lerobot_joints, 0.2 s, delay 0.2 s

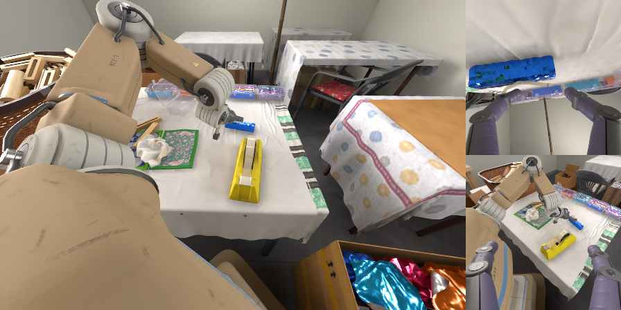R joints 124 30 -53 110 -59 32 -146, 282 15 386, -3 86 -51, 100 -2 -8, 126, tips 0 -74 146, 0 74 147. L joints 130 51 -137 129 -80 -49 104, 472 471 62, 68 46 -57, -49 86 10, 61, tips 0 39 146, 0 -39 147. Torso joints 301. Camera 104 59 418, 47 50 -73, 73 -69 0
{"right_j1.pos": 123.7, "right_j2.pos": 29.7, "right_j3.pos": -52.9, "right_j4.pos": 110.1, "right_j5.pos": -59.1, "right_j6.pos": 32.2, "right_j7.pos": -146.1, "right_grip.pos": 100, "right_thumb_x.pos": 0.0, "right_thumb_y.pos": -74.4, "right_thumb_z.pos": 146.1, "right_index_x.pos": 0.0, "right_index_y.pos": 73.6, "right_index_z.pos": 146.7, "left_j1.pos": 130.1, "left_j2.pos": 51.4, "left_j3.pos": -136.8, "left_j4.pos": 129.0, "left_j5.pos": -80.0, "left_j6.pos": -48.9, "left_j7.pos": 104.5, "left_grip.pos": 48, "left_thumb_x.pos": 0.0, "left_thumb_y.pos": 38.7, "left_thumb_z.pos": 146.2, "left_index_x.pos": 0.0, "left_index_y.pos": -38.8, "left_index_z.pos": 146.9, "t1.pos": 300.6}

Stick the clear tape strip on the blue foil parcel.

{"right_j1.pos": 123.7, "right_j2.pos": 29.7, "right_j3.pos": -52.9, "right_j4.pos": 110.0, "right_j5.pos": -59.1, "right_j6.pos": 32.2, "right_j7.pos": -146.2, "right_grip.pos": 100, "right_thumb_x.pos": 0.0, "right_thumb_y.pos": -74.4, "right_thumb_z.pos": 146.1, "right_index_x.pos": 0.0, "right_index_y.pos": 73.6, "right_index_z.pos": 146.8, "left_j1.pos": 130.3, "left_j2.pos": 56.2, "left_j3.pos": -137.4, "left_j4.pos": 129.4, "left_j5.pos": -77.8, "left_j6.pos": -51.2, "left_j7.pos": 99.0, "left_grip.pos": 48, "left_thumb_x.pos": 0.0, "left_thumb_y.pos": 38.6, "left_thumb_z.pos": 146.3, "left_index_x.pos": 0.0, "left_index_y.pos": -38.8, "left_index_z.pos": 146.9, "t1.pos": 300.6}
